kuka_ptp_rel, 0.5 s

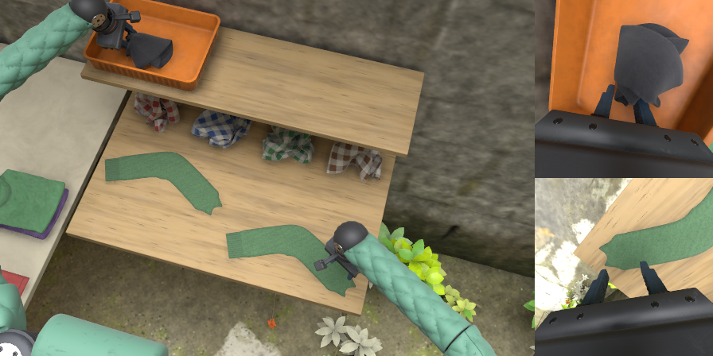R joints 86 72 -99 127 81 -81 -94, 589 -364 82, 0 -1 -100, 51 86 -1, 56. L joints 102 50 -88 84 91 -77 -53, 951 348 385, 39 -17 -90, -92 -8 -38, 33. Torso joints 648. Base. Camera -19 -317 1705, 45 12 -89, 28 -96 1

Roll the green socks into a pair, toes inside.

L: PTP_REL {A1 0.24, A2 1.00, A3 0.74, A4 -0.51, A5 0.48, A6 -0.79, A7 -1.45}
L: GRIP(41.5)
